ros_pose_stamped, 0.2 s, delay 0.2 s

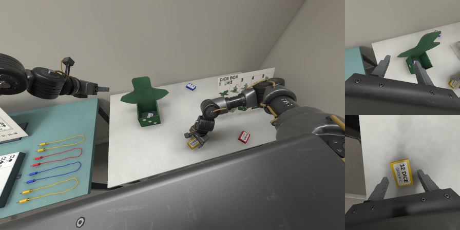R 345 -227 41, -3 10 -99, 94 34 0, 76. L 612 205 359, 59 -37 -72, -53 -85 0, 62. Base. Camera 118 -18 764, 53 -14 -84, -26 -97 0
right_pose: {position: {x: 0.3454, y: -0.2274, z: 0.0412}, orientation: {x: -0.574, y: -0.817, z: -0.030, w: 0.043}}
right_gripper: {position: 0.0759}
left_pose: {position: {x: 0.6123, y: 0.2055, z: 0.3589}, orientation: {x: 0.891, y: -0.258, z: 0.360, w: 0.103}}
left_gripper: {position: 0.0622}
base: {forward: 0.0000, left: 0.0000, turn_left: 0.000}

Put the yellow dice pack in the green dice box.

right_pose: {position: {x: 0.3455, y: -0.2273, z: 0.0209}, orientation: {x: -0.574, y: -0.817, z: -0.030, w: 0.043}}
left_pose: {position: {x: 0.6125, y: 0.2051, z: 0.3589}, orientation: {x: 0.891, y: -0.258, z: 0.360, w: 0.103}}
